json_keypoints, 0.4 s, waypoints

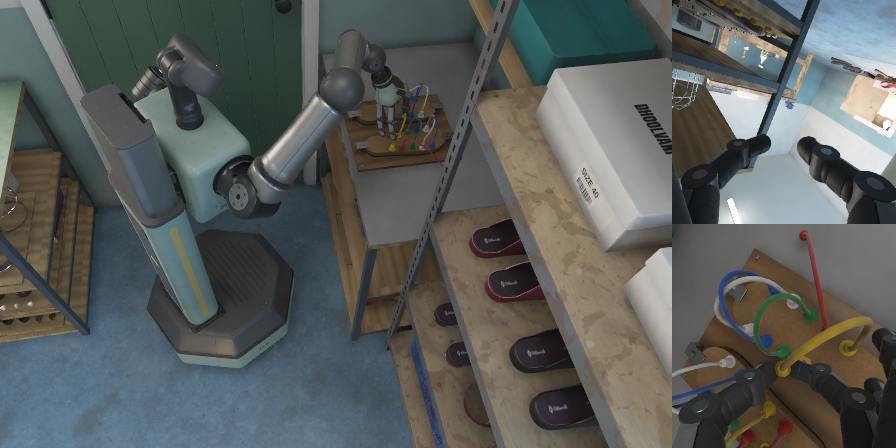R 633 -212 908, 34 -36 -87, -94 -19 -29, 6, tips 0 -13 144, 23 78 145, 0 10 145, -23 77 145. L -82 306 407, -99 -9 -7, 11 -95 -30, 21, tips 0 20 145, 23 -101 130, 0 -19 147, -23 -102 129. Base. Camera -307 -932 2089, 37 39 -84, 76 -64 4
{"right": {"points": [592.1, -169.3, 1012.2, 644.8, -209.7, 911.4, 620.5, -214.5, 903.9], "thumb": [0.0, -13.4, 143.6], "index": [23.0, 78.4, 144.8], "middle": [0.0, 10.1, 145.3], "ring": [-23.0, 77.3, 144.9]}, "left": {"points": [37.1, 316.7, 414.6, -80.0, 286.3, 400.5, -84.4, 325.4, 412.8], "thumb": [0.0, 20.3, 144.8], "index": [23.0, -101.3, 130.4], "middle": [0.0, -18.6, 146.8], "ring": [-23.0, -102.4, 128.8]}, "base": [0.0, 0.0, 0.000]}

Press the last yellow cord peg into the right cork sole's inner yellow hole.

{"right": {"points": [609.7, -139.4, 969.7, 645.0, -196.7, 869.8, 627.4, -206.2, 871.0], "thumb": [0.0, 10.9, 130.9], "index": [23.0, 78.5, 144.7], "middle": [0.0, -25.0, 122.4], "ring": [-23.0, 77.4, 144.8]}, "left": {"points": [37.2, 317.0, 414.2, -79.9, 286.7, 400.4, -84.2, 325.5, 412.6], "thumb": [0.0, 19.8, 144.8], "index": [23.0, -103.1, 129.3], "middle": [0.0, -18.1, 146.9], "ring": [-23.0, -102.0, 129.0]}}
